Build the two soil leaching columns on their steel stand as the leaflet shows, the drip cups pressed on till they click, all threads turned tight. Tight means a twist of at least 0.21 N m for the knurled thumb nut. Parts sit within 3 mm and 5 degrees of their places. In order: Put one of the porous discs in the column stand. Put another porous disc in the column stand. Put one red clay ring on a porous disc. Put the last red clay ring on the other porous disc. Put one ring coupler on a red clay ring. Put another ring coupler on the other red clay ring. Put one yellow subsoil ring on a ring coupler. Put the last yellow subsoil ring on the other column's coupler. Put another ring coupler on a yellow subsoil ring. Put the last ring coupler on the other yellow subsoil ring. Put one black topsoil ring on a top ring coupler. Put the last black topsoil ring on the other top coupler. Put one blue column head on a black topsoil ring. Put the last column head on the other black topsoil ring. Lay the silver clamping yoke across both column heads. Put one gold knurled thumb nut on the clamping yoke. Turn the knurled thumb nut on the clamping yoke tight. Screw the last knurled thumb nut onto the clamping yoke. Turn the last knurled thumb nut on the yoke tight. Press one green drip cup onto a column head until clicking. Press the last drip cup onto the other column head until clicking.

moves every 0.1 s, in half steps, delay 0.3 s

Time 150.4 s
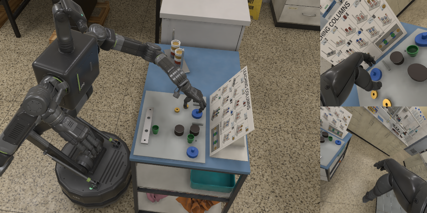C549 R441716388500600500595500468096t515488623i521606624m504606625r487607622l472604602e369723373 L555799497500600501403499525061t515491624i524416625m506416625r490460566l478461559e497767576

L504520451
L504518471
L502510490
hold
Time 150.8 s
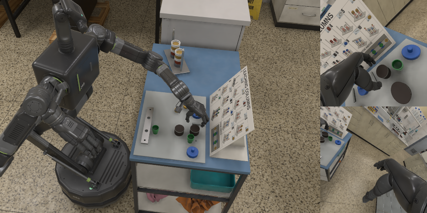C549 R441716388500600500595500468096t515488623i521606624m504606625r487607622l472604602e369723373 L557803479500600500404500527061t515491624i524416625m506416625r490460566l478461559e499767558

hold
hold
hold
hold
L498498505
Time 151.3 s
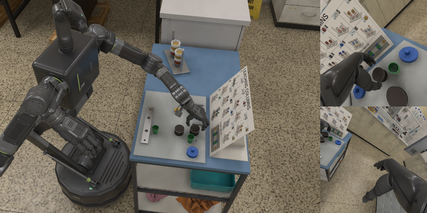C549 R441716388500600500595500468096t515488623i521606624m504606625r487607622l472604602e369723373 L557805477500600500404500527061t515491624i524416625m506416625r490460566l478461559e498768554

hold
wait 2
L499510502
L499522502
L499534502
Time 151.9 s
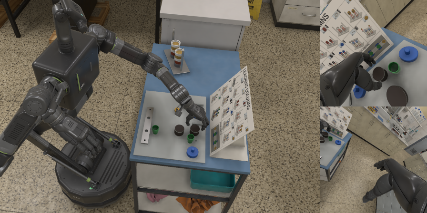C549 R441716388500600500595500468096t515488623i521606624m504606625r487607622l472604602e369723373 L557805477500600500404500527061t515491624i524416625m506416625r490460566l478461559e498768555

L499534502t500497500i500503500m500503500e496506500
L499528502t500496500i500502500m500502500r500500499
L501518503t500491500i500504500m500504500r500499498l501500499
L499510502t500499500i500501500m500501500r500499500l501500500
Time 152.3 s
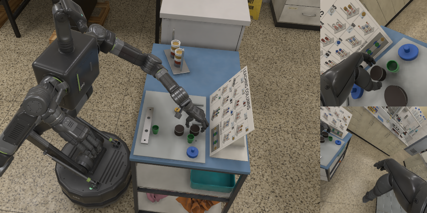C549 R441716388500600500595500468096t515488623i521606624m504606625r487607622l472604602e369723373 L557810477500600500404500527060t515491624i524416625m506416625r490460566l478461559e498770554

Lr500500501
Lr500500501l500500501
Lt500498500i500503500m500503500
Lt500495500i500505500m500505500
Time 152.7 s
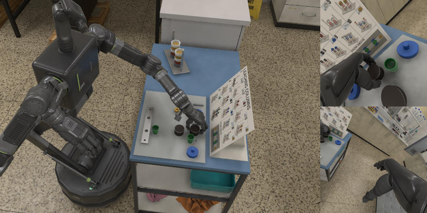C549 R441716388500600500595500468096t515488623i521606624m504606625r487607622l472604602e369723373 L557814477500600500404500527052t515486624i524419625m506419625r490459566l479461559e497771555

Li500505500
Lt500495500i500505500m500505500
Lt500501500i500505500m500505500
Lt500498500i500501500m500501500
Lt500491499i499503499m500502499r500500498l500500498
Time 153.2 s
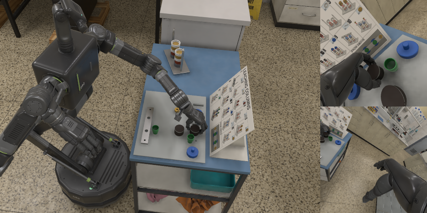C549 R441716388500600500595500468096t515488623i521606624m504606625r487607622l472604602e369723373 L557814477500600500404500527047t515484624i524423625m506423625r490460566l479461560e497771555

Lt501484497i499504499m500504498r500500497
Lt501484497i499506499m500505498l501500497
Li499508499m500508498r500500497
Lt501486498r500500497l501499498
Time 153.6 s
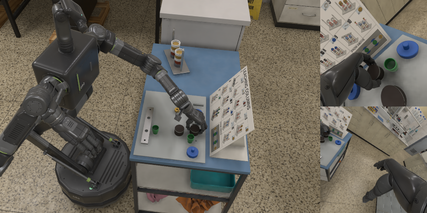C549 R441716388500600500595500468096t515488623i521606624m504606625r487607622l472604602e369723373 L557814477500600500404500527044t515484625i524424625m506424625r490460565l479461559e497771555

Ll500500498
Lr500500497l500500498
hold
L498488504m500507499r500500497l500499498
L497472507
L491462525
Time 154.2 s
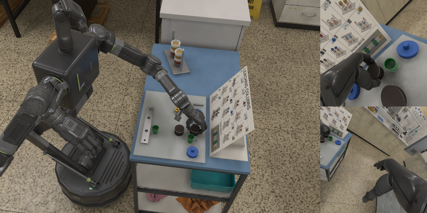C549 R441716388500600500595500468096t515488623i521606624m504606625r487607622l472604602e369723373 L557814477500600500404500527043t515483624i524424625m506425625r491460561l479460555e497771555

L484462552r499499498l500499498
L475468581500498500500
L469472600500496500500
L464474611502494501500r500498499
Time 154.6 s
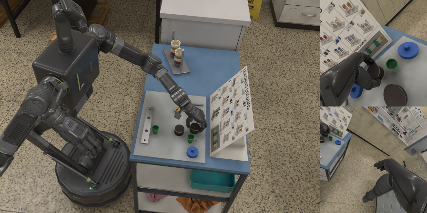C549 R441716388500600500595500468096t515488623i521606624m504606625r487607622l472604602e369723373 L556810479500600500404500527043t515483624i524424625m506425625r491460558l479459553e497770557

L463474615501492503500e479490607
L464472613499492502500
L465468616499492502500
L464466613500490500500
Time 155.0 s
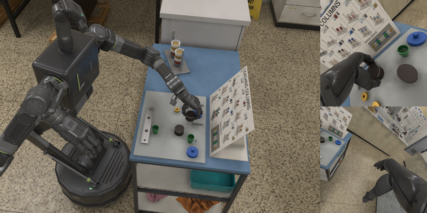C549 R441716388500600500595500468096t515488623i521606624m504606625r487607622l472604602e369723373 L551804497501600500403501525043t515483624i524425625m506425625r490459556l478459551e495771575

L466466612502488501500
L466466612501488503500
L468464613499490502500
L470464613500490500500e440432598
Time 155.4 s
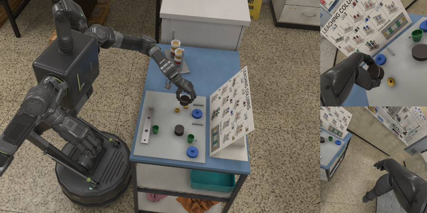C549 R441716388500600500595500468096t515488623i521606624m504606625r487607622l472604602e369723373 L543798519501600499402501519043t515483624i524425625m506425625r490457556l478459551e488767596

L472466614500488500500
L473466612500488500500
L473466612499488502500
L476468614501488503500
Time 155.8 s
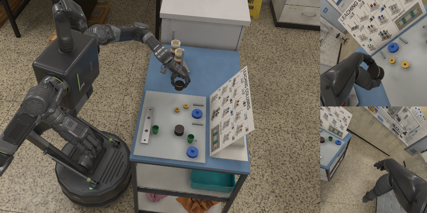C549 R441716388500600500595500468096t515488623i521606624m504606625r487607622l472604602e369723373 L537792542501600500401501511043t515483624i524425625m506425625r490457556l478459551e478757615

L480470616502488501500
L482472615500490500500
L483472617500490500500e413368514
L490474618500490500500e420392502
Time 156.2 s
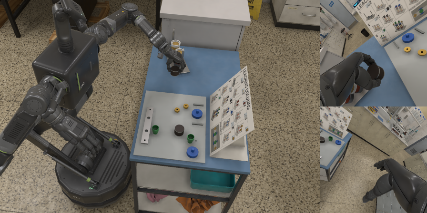C549 R441716389500600500595500468096t515488623i521606624m504606625r487607622l472604602e369723373 L531785565500600500400500502043t515483624i524425625m506425625r490457556l478459551e462736631

L494478618500490500500
L501482618500490500500
L509488620500492500500
L518492619502494501500
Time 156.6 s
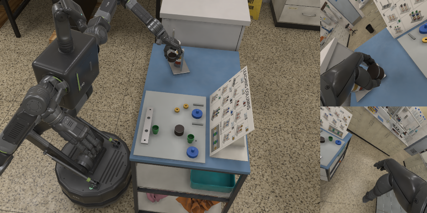C549 R441716389500600500595500468096t515488623i521606624m504606625r487607622l472604602e369723373 L528780588501600500400501496043t515483624i524425625m506425625r490457556l478459551e445710635

L524500615502494501500
L529506602
L529512587
L527516564
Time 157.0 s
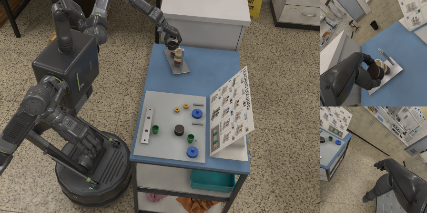C549 R441716389500600500595500468096t515488623i521606624m504606625r487607622l472604602e369723373 L529778612501600500401501490043t515483624i524425625m506425625r490457556l478459551e436699634

L520520539
L513516521
L506508507
hold
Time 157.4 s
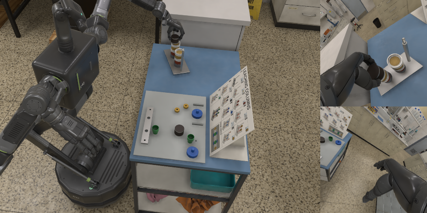C549 R441716389500600500595500468096t515488623i521606624m504606625r487607622l472604602e369723373 L534780630501600500401501488043t515483624i524425625m506425625r490457556l478459551e438702634

hold
hold
hold
L502498496
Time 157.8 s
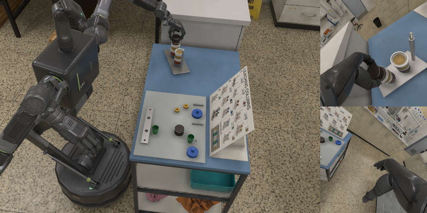C549 R441716389500600500595500468096t515488623i521606624m504606625r487607622l472604602e369723373 L536783633501600500401501488043t515483624i524425625m506425625r490457556l478459551e440704635

L502498495
hold
hold
hold
hold
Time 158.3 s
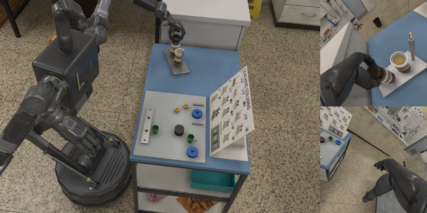C549 R441716389500600500595500468096t515488623i521606624m504606625r487607622l472604602e369723373 L536783633501600500401501488043t515483624i524425625m506425625r490457556l478459551e440704635

L503502497
L503508497
L503510497
L501510498
L501508498
L501508498
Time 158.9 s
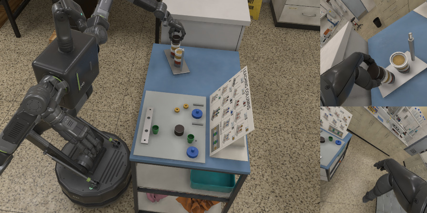C549 R441716389500600500595500468096t515488623i521606624m504606625r487607622l472604602e369723373 L536784632501600500401501488043t515483624i524425625m506425625r490457556l478459551e440704635

L501506498
L501504498
hold
hold
